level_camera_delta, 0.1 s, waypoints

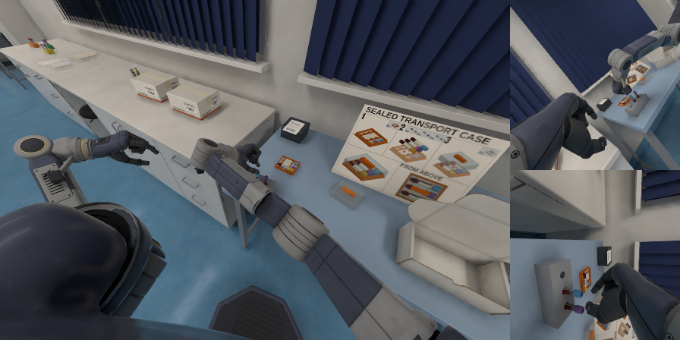R 8 476 432, 67 74 -7, 10 0 100, 8, tips 15 30 124, 15 63 126, 6 44 74, -10 40 66, -22 39 60. L -343 390 400, 57 78 26, -71 62 -32, 23, tips 15 -20 124, 15 -73 125, 6 -43 74, -10 -41 66, -21 -39 60. Base. Head 20 48. Camera 596, 0 75 66, 100 0 0

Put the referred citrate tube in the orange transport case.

R500500500500500500504t500496500i500504499m500500500r500500500l500500500 L500500500500500500501t500501500i499500500m500500500r500501500l500500500 B500500500
